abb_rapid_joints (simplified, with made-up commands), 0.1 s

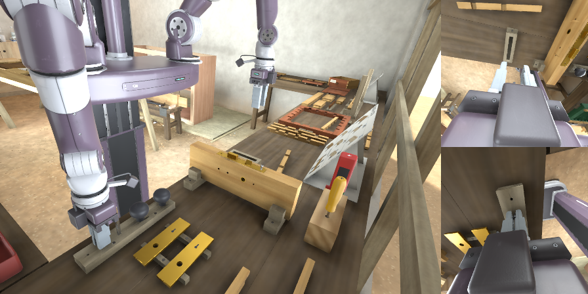R joints 30 41 69 84 1 -14 59, 244 -297 41, 0 -1 -100, -100 0 0, 8. L joints 20 34 -5 139 1 12 -21, 332 287 278, 1 0 -100, 0 -100 0, 34. Torso joints 859. Base. Camera 668 -473 504, -48 75 -45, 82 57 7
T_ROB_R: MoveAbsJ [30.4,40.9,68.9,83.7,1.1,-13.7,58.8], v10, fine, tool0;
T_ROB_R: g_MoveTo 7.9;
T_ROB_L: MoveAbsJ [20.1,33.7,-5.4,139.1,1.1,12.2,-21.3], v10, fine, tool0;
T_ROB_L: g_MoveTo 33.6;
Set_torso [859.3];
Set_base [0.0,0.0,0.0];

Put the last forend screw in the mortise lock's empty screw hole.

T_ROB_R: MoveAbsJ [30.3,40.7,68.8,84.0,1.1,-13.6,58.8], v20, fine, tool0;
T_ROB_R: g_MoveTo 0.0;
